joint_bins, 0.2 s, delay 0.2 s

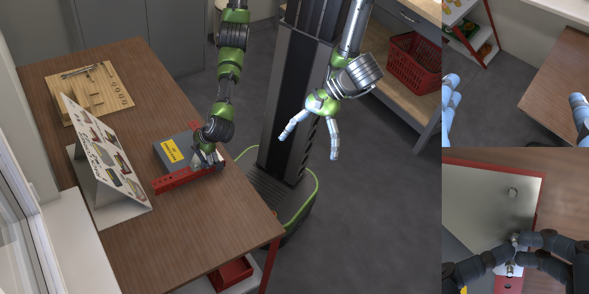R joints -31 27 47 -30 -99 -48, 520 -15 65, 1 2 -100, 15 99 2, 1, tips 0 -9 128, 12 12 131, -12 6 129. L joints 28 3 134 49 -108 80, 512 338 412, 62 16 -77, 12 -99 -11, 126, tips 0 75 145, 12 -74 147, -12 -74 147. Torso joints 817. Base. Camera 1267 601 1229, -54 -40 -74, -63 78 4

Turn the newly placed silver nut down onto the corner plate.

132 131 122 145 127 153 0 128 125 129 128 132 130 128 128 128 128 128 128 128 128 128 255 128 128 128 128 128 128 128 128 128 128 128 128 128
